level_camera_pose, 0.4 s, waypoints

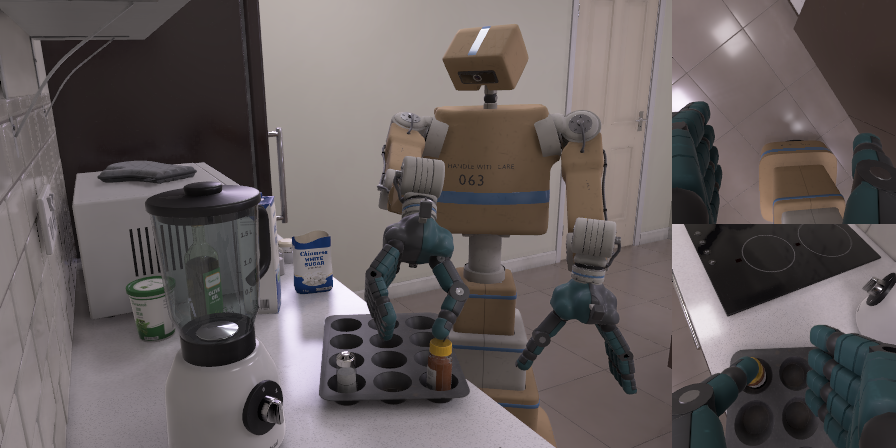R 107 373 789, -15 73 -66, -99 -11 10, 57, tips 0 -44 181, 43 39 183, 14 39 183, -14 39 183, -43 39 183. L 461 580 992, -11 99 -10, -98 -9 20, 156, tips 0 97 180, 43 -93 183, 14 -93 183, -14 -93 183, -43 -93 183. Camera 1409, -1 26 97, 100 4 0
R527593447485573434401489510057t500500500i500500500m500500500r500500500l500500500 L615645498489599490402491520156t500500500i500500500m500500500r500500500l500500500

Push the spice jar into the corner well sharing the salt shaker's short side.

R526590448485574434401489510067t500494500i500504500m500504500r500504500l500504500
